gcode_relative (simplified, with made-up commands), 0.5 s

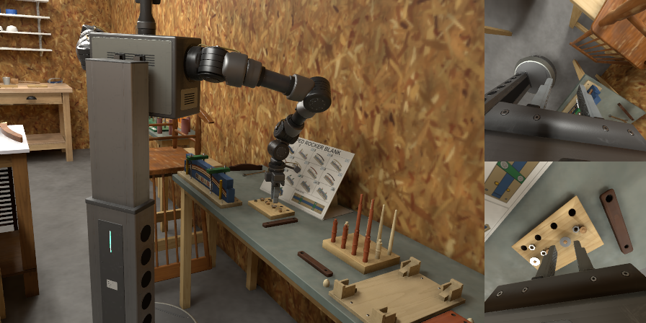R 335 -426 62, 0 0 -100, -86 -51 0, 33. L 447 315 308, 0 0 -100, 95 -32 0, 48. Base. Camera -1223 -903 667, 89 36 -27, 39 -92 5

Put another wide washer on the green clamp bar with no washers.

T1 G91 G1 X-1.1 Y-1.5 Z-20.7 A0.0 B0.0 C0.0 S30.2
